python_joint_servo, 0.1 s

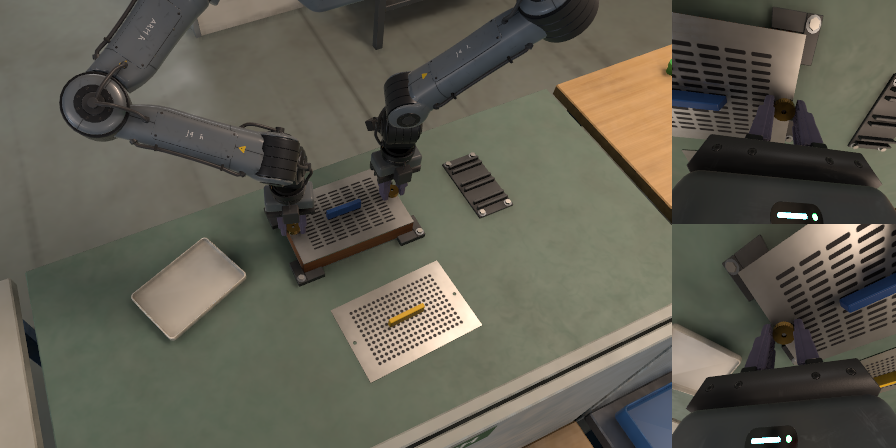R joints 51 61 -90 122 -69 -34 163, 280 -265 63, 0 1 -100, 31 95 1, 29. L joints 90 -10 -133 104 -48 -9 -162, 281 -31 62, -1 0 -100, 5 100 0, 29. Torso joints 579. Base. Camera 924 -453 1087, -50 22 -84, 41 91 0
right.servo_j([0.884, 1.056, -1.568, 2.135, -1.196, -0.591, 2.842])
right.gripper.move(0.029)
left.servo_j([1.570, -0.183, -2.319, 1.813, -0.835, -0.160, -2.832])
left.gripper.move(0.029)
torso.move(0.579)
base.move(0.000, 0.000, 0.000)

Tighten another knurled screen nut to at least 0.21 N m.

right.servo_j([0.883, 1.057, -1.566, 2.135, -1.197, -0.591, 2.857])
right.gripper.move(0.044)
left.servo_j([1.572, -0.185, -2.319, 1.813, -0.835, -0.159, -2.839])
left.gripper.move(0.044)
